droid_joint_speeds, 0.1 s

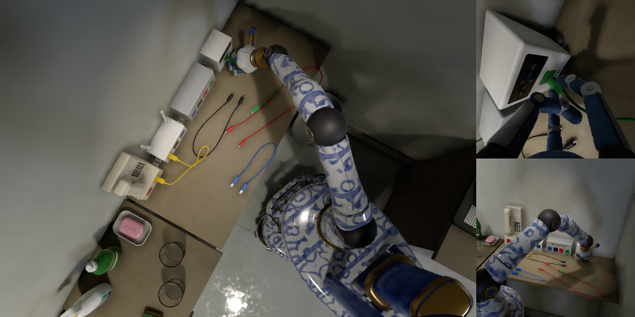R joints 15 51 -2 79 -126 -30 -81, 732 -95 49, 56 24 -80, -74 -29 -61, 21, tips 0 29 102, 14 1 146, -13 3 146. Torso joints 529. Base. Camera 332 203 1360, 9 -7 -99, -64 -77 -1

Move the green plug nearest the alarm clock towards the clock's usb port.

[0.27, 0.20, 0.17, -0.28, 0.08, -0.46, -0.13, 0.96, 0.000, 0.000, 0.000, 0.000, 0.000, 0.000, 0.000, 0.000, 0.000, 0.001, 0.000, 0.000, 0.00]
